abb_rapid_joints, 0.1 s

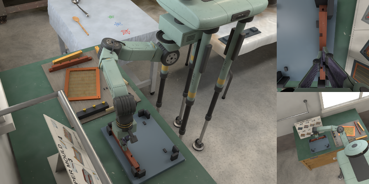R joints 5 111 -91 83 -69 91 -12, 671 353 70, 0 0 -100, 100 0 0, 0. Torso joints 570. Base. Camera 963 899 990, -38 -60 -70, -86 50 4
MoveAbsJ [4.7,110.6,-91.3,82.8,-69.2,91.3,-12.0], vmax, fine, tool0;
g_MoveTo 0.0;
Set_torso [570.2];
Set_base [0.0,0.0,0.0];

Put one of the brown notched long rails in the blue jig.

MoveAbsJ [4.7,110.9,-91.1,82.6,-69.0,91.6,-12.1], vmax, fine, tool0;
g_MoveTo 0.2;
Set_base [-0.1,0.2,0.0];
